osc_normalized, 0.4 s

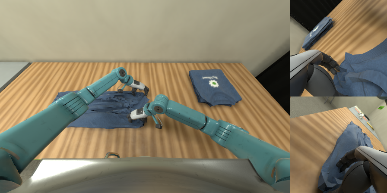R 340 43 22, 0 3 -100, 8 100 3, 67, tips 15 6 125, 21 87 126, 4 88 126. L 538 36 22, 0 -3 -100, -10 99 -3, 66, tips 15 -6 124, 21 -87 126, 4 -87 125. Base. Head 0 55. Camera 129 0 585, 57 0 -82, 0 -100 0

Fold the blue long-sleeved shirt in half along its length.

[-0.003, 0.000, -0.007, 0.000, 0.000, 0.000, -0.15, 0.008, 0.060, 0.003, 0.000, -0.028, 0.000, 0.000, -0.023, 0.000, 0.000, 0.001, -0.005, 0.000, 0.000, 0.000, -0.38, 0.000, 0.000, 0.000, 0.000, 0.000, 0.000, 0.000, 0.000, 0.000, 0.000, 0.000, 0.000, 0.000, 0.000]
